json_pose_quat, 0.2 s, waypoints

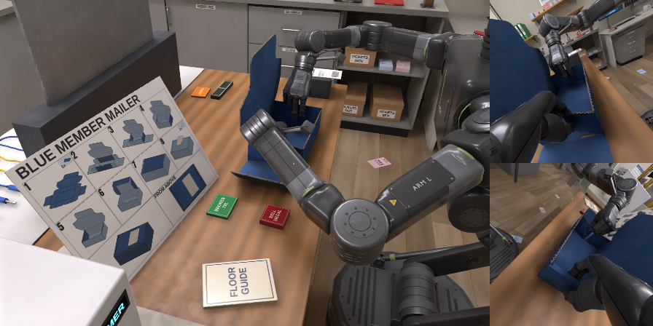R 465 -115 48, 2 -8 -100, 5 100 -8, 6, tips 16 38 123, 24 58 124, 6 59 123, -10 42 56, -21 40 55. L 464 109 44, -17 -26 -95, -21 95 -22, 0, tips 10 -46 123, 16 -56 126, 7 -45 62, -11 -42 56, -22 -42 51. Base. Camera 299 948 637, 25 -77 -59, -95 -31 0
{"right": {"position": [0.465, -0.115, 0.048], "rotation": [0.013, 0.024, 0.999, -0.040], "gripper": 0.006, "thumb": [0.016, 0.038, 0.123], "index": [0.024, 0.058, 0.124], "middle": [0.006, 0.059, 0.123], "ring": [-0.010, 0.042, 0.056], "little": [-0.021, 0.040, 0.055]}, "left": {"position": [0.464, 0.109, 0.044], "rotation": [0.097, 0.095, -0.983, 0.122], "gripper": 0.000, "thumb": [0.010, -0.046, 0.123], "index": [0.016, -0.056, 0.126], "middle": [0.007, -0.045, 0.062], "ring": [-0.011, -0.042, 0.056], "little": [-0.022, -0.042, 0.051]}, "base": [0.000, 0.000, 0.000]}

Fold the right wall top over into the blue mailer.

{"right": {"position": [0.463, -0.118, 0.025], "rotation": [-0.001, 0.023, 0.998, -0.052], "gripper": 0.000, "thumb": [0.017, 0.049, 0.119], "index": [0.023, 0.052, 0.122], "middle": [0.006, 0.056, 0.122], "ring": [-0.010, 0.042, 0.059], "little": [-0.021, 0.041, 0.054]}, "left": {"position": [0.462, 0.111, 0.030], "rotation": [0.116, 0.098, -0.982, 0.114], "thumb": [0.017, -0.059, 0.117], "index": [0.019, -0.038, 0.118], "middle": [0.006, -0.045, 0.062], "ring": [-0.010, -0.042, 0.056], "little": [-0.021, -0.041, 0.052]}}
